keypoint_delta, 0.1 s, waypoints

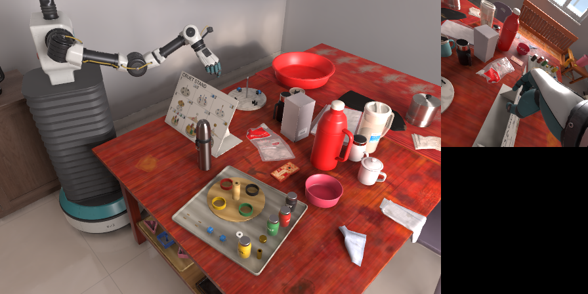R -30 803 1530, 14 98 13, 69 0 -73, 19, tips 15 23 124, 15 71 125, 6 44 74, -10 40 66, -22 39 60. Base. Camera 1124, 0 64 77, 100 0 0

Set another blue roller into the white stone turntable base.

R501500500502500496496500503t500501500i500500500m500500499r500500500l500500500 B460473510
